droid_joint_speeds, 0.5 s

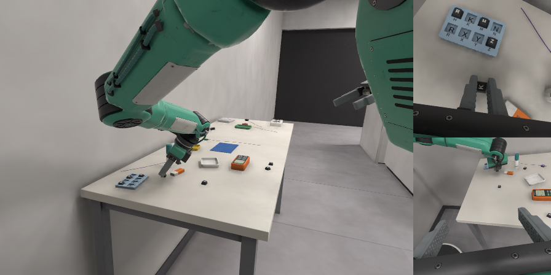R joints 40 24 -29 100 -89 81 -44, 582 -36 305, -6 87 -48, 100 4 -5, 110. L joints 52 43 -68 65 -143 88 118, 655 518 33, -3 55 -83, 100 5 0, 16. Torso joints 742. Base. Camera -178 297 373, 97 8 -24, 9 -100 3

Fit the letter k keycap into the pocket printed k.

[0.00, 0.00, 0.00, 0.00, 0.00, 0.00, 0.00, 0.00, -0.05, 0.34, -0.06, 0.44, -0.04, -0.28, -0.41, 0.89, 0.000, 0.000, 0.000, 0.000]
